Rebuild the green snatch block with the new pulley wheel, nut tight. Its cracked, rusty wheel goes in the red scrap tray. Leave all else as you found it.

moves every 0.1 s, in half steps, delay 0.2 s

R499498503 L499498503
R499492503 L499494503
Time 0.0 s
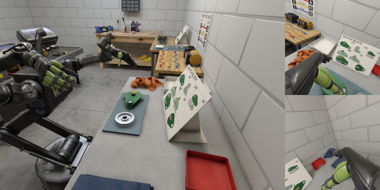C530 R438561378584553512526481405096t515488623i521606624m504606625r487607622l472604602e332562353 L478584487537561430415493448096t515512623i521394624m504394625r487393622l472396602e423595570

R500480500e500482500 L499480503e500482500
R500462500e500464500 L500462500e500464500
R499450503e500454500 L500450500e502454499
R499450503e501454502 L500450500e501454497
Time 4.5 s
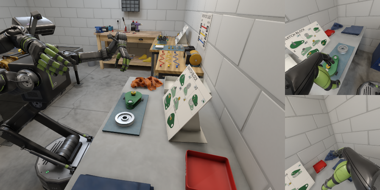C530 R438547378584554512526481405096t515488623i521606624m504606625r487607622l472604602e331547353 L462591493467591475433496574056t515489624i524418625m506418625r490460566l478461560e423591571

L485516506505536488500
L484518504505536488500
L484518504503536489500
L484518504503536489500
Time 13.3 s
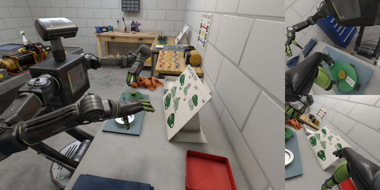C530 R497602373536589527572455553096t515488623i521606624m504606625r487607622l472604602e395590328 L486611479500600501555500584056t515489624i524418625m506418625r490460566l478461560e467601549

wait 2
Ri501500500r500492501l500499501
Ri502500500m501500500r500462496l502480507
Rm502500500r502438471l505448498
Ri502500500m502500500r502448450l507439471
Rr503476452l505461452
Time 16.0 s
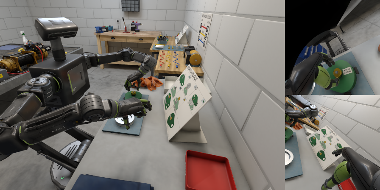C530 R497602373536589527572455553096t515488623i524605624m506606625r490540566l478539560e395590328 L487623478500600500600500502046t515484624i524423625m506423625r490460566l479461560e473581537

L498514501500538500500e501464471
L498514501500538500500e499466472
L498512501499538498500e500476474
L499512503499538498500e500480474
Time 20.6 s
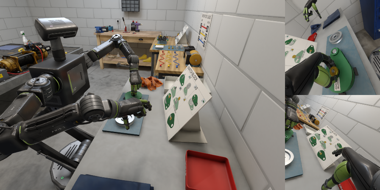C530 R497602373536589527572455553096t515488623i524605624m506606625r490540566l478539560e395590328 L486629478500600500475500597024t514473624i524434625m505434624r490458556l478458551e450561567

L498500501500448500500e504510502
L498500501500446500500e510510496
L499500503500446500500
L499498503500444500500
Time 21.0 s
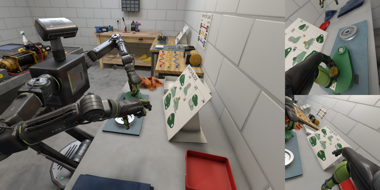C530 R497602373536589527572455553096t515488623i524605624m506606625r490540566l478539560e395590328 L486629478500600500440500580024t514473624i524434625m505434624r490458556l478458551e449561568

L499498503500442500500
L499500503500440500500
L499500503500438500500e527474448
L499500503500434500500
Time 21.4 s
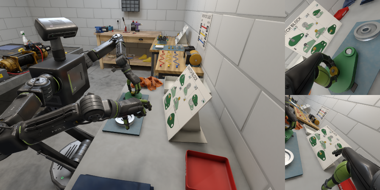C530 R497602373536589527572455553096t515488623i524605624m506606625r490540566l478539560e395590328 L486629478500600500413500550024t515473624i524434625m505434624r490458556l478458551e452560564

L499498503500428500500
L499498503500424500500
L499500503502420499500e530476415
L499498503502416499500
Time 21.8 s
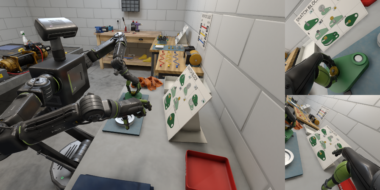C530 R497602373536589527572455553096t515488623i524605624m506606625r490540566l478539560e395590328 L486629478500600500400500503024t515473624i524434625m505434624r490458556l478458551e458555552

L499498503500414500500i497517494m501514495r500499500e521484416
L499498503500412500500e515486422
L500498504500410500500
L499498503500410500500e513506442
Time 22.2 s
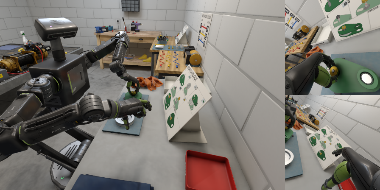C530 R497602373536589527572455553096t515488623i524605624m506606625r490540566l478539560e395590328 L486629478500600500417500445024t515473624i524434625m505434624r490458556l478458551e464551535

L499498503500410500500e506496445
L499498503500416500500e500490451
L499498503502430499500
L499498503500458500500
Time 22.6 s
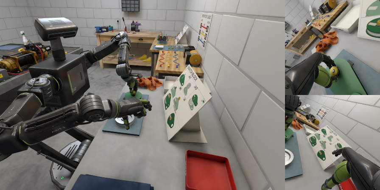C530 R497602373536589527572455553096t515488623i524605624m506606625r490540566l478539560e395590328 L486629478500600500469500405025t515474624i523434625m506434625r490457556l478458551e466550521

hold
L499498503499498498500
hold
hold
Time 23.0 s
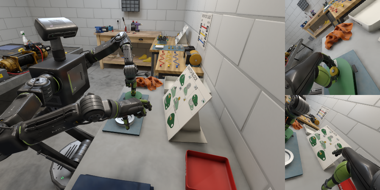C530 R497602373536589527572455553096t515488623i524605624m506606625r490540566l478539560e395590328 L486629478499600500503500400025t515474624i523434625m506433625r490457556l478458551e467551517

Lt504474491i498513496m500511496
Lt501491498i499504499m500504499
Lt500501500i500499500m500499500
Lt500503500i500497500m500497500
Lt500504500i500495500m500495500
Lt501507500i500491500m500492500r500502503l500502504
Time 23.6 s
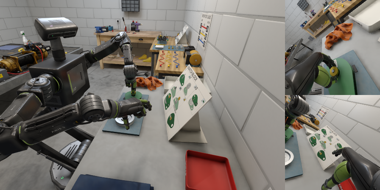C530 R497602373536589527572455553096t515488623i524605624m506606625r490540566l478539560e395590328 L486628478500600500503500400027t514475624i524433625m506432625r490457556l478458551e467551517

Li500495500m500495500r500502506l500501503
Lt501503500m500498500r500500505l501502505
L498498504500506500500t500505500i500495500m500495500r500500503l501500503
L498498504500536500500t500506500i500494500m500493500r500500502l500500503
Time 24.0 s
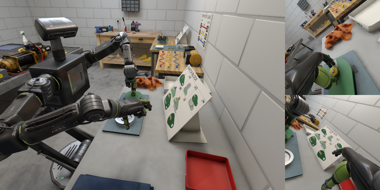C530 R497602373536589527572455553096t515488623i524605624m506606625r490540566l478539560e395590328 L487629478500600500503500400042t515482624i524425625m506425625r490459559l478460554e467551517

L499498503498568501500r500500502l500500502
L498500501498592501500r500500502e485480533
L498500504500604500500i500499500r500500502l500500501
L498498504500608500500l500500501
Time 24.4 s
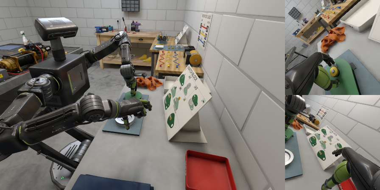C530 R497602373536589527572455553096t515488623i524605624m506606625r490540566l478539560e395590328 L487629478500600500477500403053t515487624i524419625m506419625r490459563l478460557e466549520

L498498501500608500500r500501501e480498581
L498498501500608500500r500501501
L498498501498606501500l501501501e469516602
L498498501498604501500
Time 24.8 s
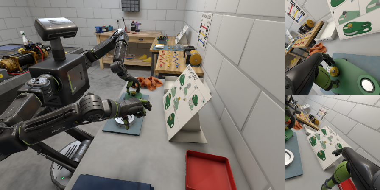C530 R497602373536589527572455553096t515488623i524605624m506606625r490540566l478539560e395590328 L487629478500600500414500448055t515488624i524419625m506418625r490459565l478460559e462547534

L499498503500602500500
L499500503500596500500e461534585
L499498503498588501500
L499498503497580499500
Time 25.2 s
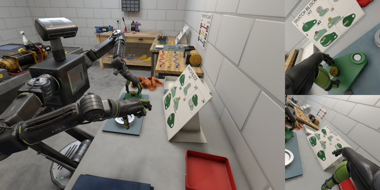C530 R497602373536589527572455553096t515488623i524605624m506606625r490540566l478539560e395590328 L486629478500600501403499524055t515488624i524419625m506418625r490460566l479461560e455553556

L501498502497572499500
L501498502498566501500e496534524
L500498500500566500500e508558521
L498500501500568500500e517576516
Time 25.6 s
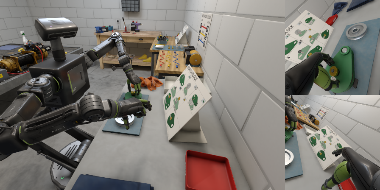C530 R497602373536589527572455553096t515488623i524605624m506606625r490540566l478539560e395590328 L486629478500600500434500575055t515488624i524419625m506418625r490460566l479461560e449558567

L499500503500572500500e524582504
L499498503499582498500e530572488
L499498503499594498500
L498498501500602500500
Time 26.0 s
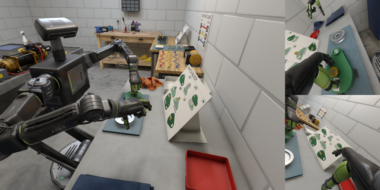C530 R497602373536589527572455553096t515488623i524605624m506606625r490540566l478539560e395590328 L487629478500600501478499598055t515488624i524419625m506418625r490460566l479461560e452573569

L497498499500604500500
L497498499498606501500e552512425
L498498501500608500500t500495500i500505500m500505500
L498498501500608500500e546502410
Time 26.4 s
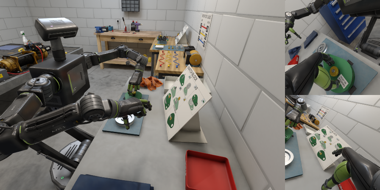C530 R497602373536589527572455553096t515488623i524605624m506606625r490540566l478539560e395590328 L487629478500600500549500587055t515488624i524419625m506418625r490460566l479461560e461581560

L498500501500608500500i500502500m500502500
L498498501501610497500t501485498i499506499m500506498r500500498l500500498e528488417
L499498503501610497500t500495500i500503500m500503499r499500500l500500499e519456420
L499498503502602499500t501487498i500507499m500508498r500500498l500499498e505424429
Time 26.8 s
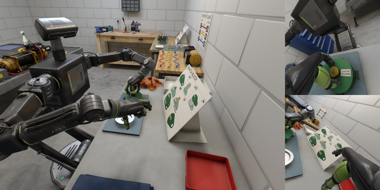C530 R497602373536589527572455553096t515488623i524605624m506606625r490540566l478539560e395590328 L486629478499600499597501526046t515484624i524423625m506422625r490460566l479461560e471583542

L499498503502590499500t499507501i501497501m500498501r500500501l500500501e499428437
L499498506502556499500
L499498506t499510501
Lt500503500
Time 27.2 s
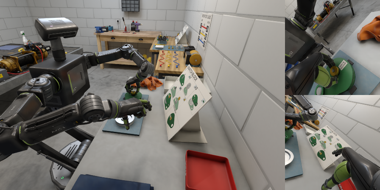C530 R497602373536589527572455553096t515488623i524605624m506606625r490540566l478539560e395590328 L487629478500600500588500453033t516476623i524428625m506428624r490460564l479461558e473571527

hold
hold
hold
Lt500496500i499502500m500501500
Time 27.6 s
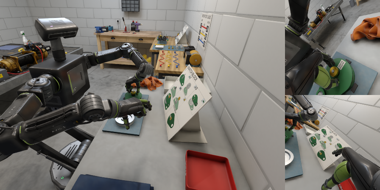C530 R497602373536589527572455553096t515488623i524605624m506606625r490540566l478539560e395590328 L487629478500600500584500445045t515484624i524423626m506424625r490460566l478461559e473570526

L499498503t501489499i499506499m500505499r500500498l501500498
Lt500490500i500511500m500510500r500500501l501500500
Lt500490500i500512500m500511500r500500501l500500501
L499498503t500501500i500504500m500504500l500500501
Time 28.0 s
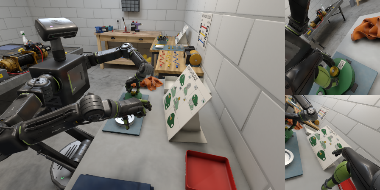C530 R497602373536589527572455553096t515488623i524605624m506606625r490540566l478539560e395590328 L487629478500600500584500445038t515479624i523426625m506425625r490460565l479461559e473570526

Lt501491498i499501499m500501499r500500499l500500499
Lt502480494i499506497m500505497r500500497l501500497
L499498503500496500500t502475492i499510497m500509496
L498498501500478500500i499510497r500500497l501500497e498498508
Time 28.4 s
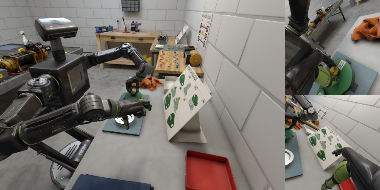C530 R497602373536589527572455553096t515488623i524605624m506606625r490540566l478539560e395590328 L487629478500600500584500445028t515475624i524432626m506431625r490460566l479461559e473570526

L497498502499454498500t502475492i498513497m499513496r500500497
L497498502499430498500r500500497l500500498e493500535
L497498502500416500500r500500497l500500498
L498498501500410500500r500500497l500499498e487502555
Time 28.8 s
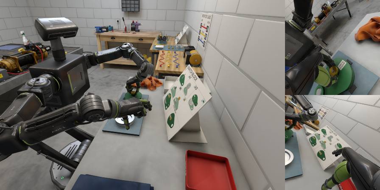C530 R497602373536589527572455553096t515488623i524605624m506606625r490540566l478539560e395590328 L487629478500600500592500460026t515473624i524432625m506431625r490460562l479461556e473570528

L498498501498410501500
L498498501499410498500e475496570
L498498501499412498500r500499498l500499498
L500498500499414498500e466490566
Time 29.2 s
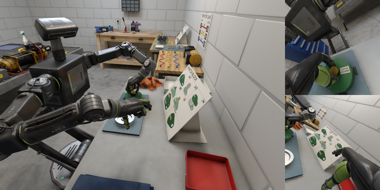C530 R497602373536589527572455553096t515488623i524605624m506606625r490540566l478539560e395590328 L487629478500600500597500524025t515473624i523433625m506432625r490460559l479460553e470570540

L500498500500418500500
L500498500500422500500r499499499l500499499e462486557
L500498500499426498500
L500498500499432498500e463480542
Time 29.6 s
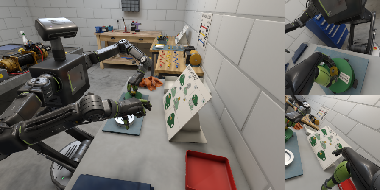C530 R497602373536589527572455553096t515488623i524605624m506606625r490540566l478539560e395590328 L487628479500600501569499572025t515473624i523433625m506432625r490459557l478459551e463568554

L500498500499434498500r500498500
L500498500499438498500e470486528
L501498502500442500500
L503500501500444500500e479486515
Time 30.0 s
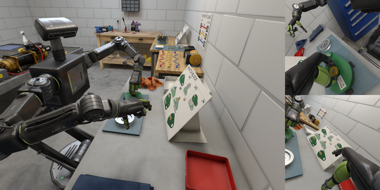C530 R497602373536589527572455553096t515488623i524605624m506606625r490540566l478539560e395590328 L486628478500600500517500599025t516473624i523433625m506432625r490458556l478458551e455564563

L503500501500446500500e482492513
L501498502500446500500e486494511
L501500502502448499500e493496507
L501500502502448499500e498502504
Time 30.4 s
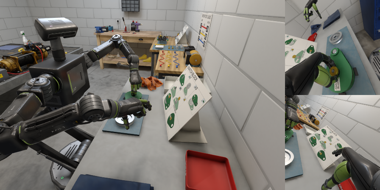C530 R497602373536589527572455553096t515488623i524605624m506606625r490540566l478539560e395590328 L486628478500600500475500597025t516473624i523433625m505432625r490457556l478458551e450562567

L501500502500448500500
L501500502500446500500
L502500503502446499500
L502500503502444499500
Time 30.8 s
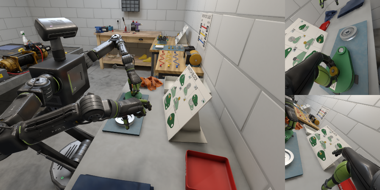C530 R497602373536589527572455553096t515488623i524605624m506606625r490540566l478539560e395590328 L486628478500600500441500580025t516473624i523433625m505432625r490457556l478458551e449561568

L502500503500442500500
L502500503500440500500
L502500503500436500500
L502500503500432500500
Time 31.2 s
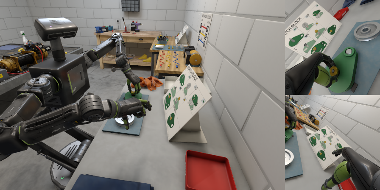C530 R497602373536589527572455553096t515488623i524605624m506606625r490540566l478539560e395590328 L486628478500600500413500550025t516473624i523433625m505432625r490457556l478458551e451558563

L502500503503428501500e533472428
L503500505503424501500t501475491r500500499
L503500505500420500500e528476417
L501500506500416500500
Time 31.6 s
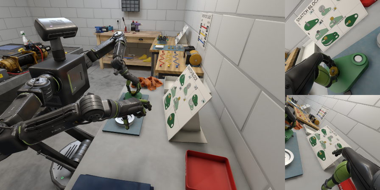C530 R497602373536589527572455553096t515488623i524605624m506606625r490540566l478539560e395590328 L486628478500600499401500510025t516473624i523433625m505432625r490457556l478458551e458553551

L501498506503412501500
L500498504503410501500e516490419
L499498506501408502500e510490425
L499498506500408500500
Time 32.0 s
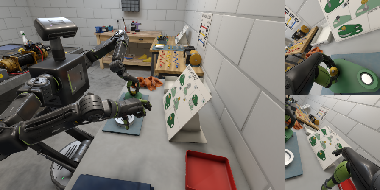C530 R497602373536589527572455553096t515488623i524605624m506606625r490540566l478539560e395590328 L487628478500600499416500445025t515474624i523434625m505433625r490457556l478458550e463550535

L499498506501408502500
L499498506501414502500e504500453
L498498504501426502500e495488458
L497498502500456500500t504472491i499509497m500510496
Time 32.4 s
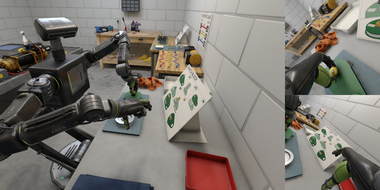C530 R497602373536589527572455553096t515488623i524605624m506606625r490540566l478539560e395590328 L487628478501600500468500405025t514474624i523435625m505433625r490457556l478458550e466550522

hold
L498498504
hold
Lt504479494i499507498m500508497
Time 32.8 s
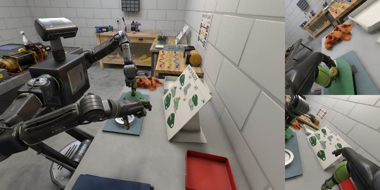C530 R497602373536589527572455553096t515488623i524605624m506606625r490540566l478539560e395590328 L487628478501600500502500400025t513474624i523434625m505432625r490457556l478458550e465549517

Lt501493498i500502499m500503499
Lt500501500i500499500m500499500
Lt500503500i500497500m500497500
Lt500504500i500495500m500495500
Lt501506500i500493500m500494500r500502504l500501503
Lt502505500r500501504
Lt502502500m501498500r500502507l501502506
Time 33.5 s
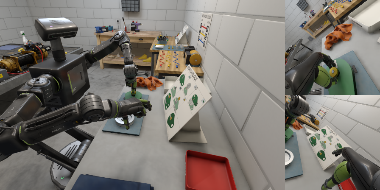C530 R497602373536589527572455553096t515488623i524605624m506606625r490540566l478539560e395590328 L487628478500600500502500400033t513478624i524431625m505429625r490457556l478458550e465549517

L498498501500504500500t501505500i500494500m501495500l501501503
L497498502500534500500t501506500i500492500m501493500r500500504
L497498502500568500500r500500502l500500502
L498498504498592501500r500500502l500500503e486482535
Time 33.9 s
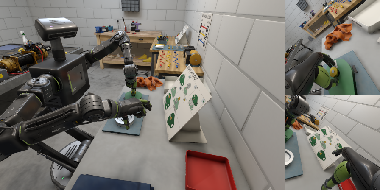C530 R497602373536589527572455553096t515488623i524605624m506606625r490540566l478539560e395590328 L487628478500600500501500400043t514483624i524425625m506424625r490460563l479461556e465549517

L499500503498604501500l500500502
L498500501500608500500r500500501l500500502
L498498501500608500500e480496578
L498498501500606500500
